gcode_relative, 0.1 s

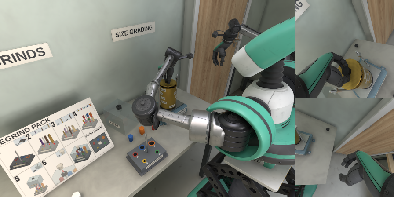R 395 -289 313, -28 11 -95, 87 -38 -30, 26, tips 15 26 124, 24 67 125, 6 67 125, -10 40 66, -21 40 59. L 540 7 253, 0 0 -100, -90 44 0, 25, tips 15 -28 124, 24 -67 125, 6 -67 125, -10 -43 56, -22 -42 51. Base. Camera -70 622 712, 66 -49 -56, -63 -78 -5

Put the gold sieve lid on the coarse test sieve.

T1 G91 G1 X0.0 Y0.0 Z0.0 A0.0 B0.0 C0.0 S25.9
T2 G91 G1 X0.0 Y0.0 Z0.0 A0.0 B0.0 C0.0 S9.5
